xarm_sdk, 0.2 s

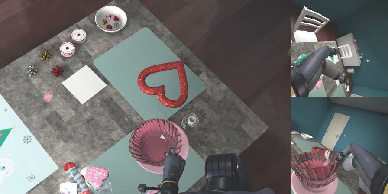R 215 -370 188, 4 -67 -74, -21 -73 65, 0, tips -1 50 117, 22 40 121, 8 55 127, -10 43 56, -22 42 51. L 595 69 588, 17 -99 -2, -89 -16 42, 96, tips 15 12 123, 21 -106 124, 4 -106 125, -13 -107 122, -28 -104 102. Camera 390 185 1740, -4 -46 -89, -99 -7 8
right.set_servo_cartesian([215.3, -370.4, 187.9, 138.9, -9.5, -7.4])
right.set_gripper_position(0)
right.move_thumb(-0.6, 49.7, 117.5)
right.move_index(21.9, 39.6, 121.4)
right.move_middle(8.3, 55.2, 126.9)
right.move_ring(-10.1, 42.6, 56.0)
right.move_little(-21.8, 42.1, 51.0)
left.set_servo_cartesian([595.1, 68.7, 588.2, 92.7, -64.9, 7.4])
left.set_gripper_position(850)
left.move_thumb(15.0, 12.0, 123.1)
left.move_index(21.1, -105.6, 124.2)
left.move_middle(4.0, -106.2, 125.3)
left.move_ring(-12.6, -106.9, 121.5)
left.move_little(-28.1, -104.4, 102.2)

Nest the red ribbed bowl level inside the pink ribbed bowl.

right.set_servo_cartesian([211.8, -367.7, 171.4, 138.7, -7.8, -3.8])
right.move_thumb(17.9, 69.2, 109.7)
right.move_index(19.2, 35.0, 118.6)
right.move_middle(4.5, 35.0, 115.8)
right.move_ring(-10.2, 42.8, 56.0)
right.move_little(-21.3, 41.7, 51.3)
left.set_servo_cartesian([594.9, 68.5, 588.4, 92.7, -64.9, 7.4])
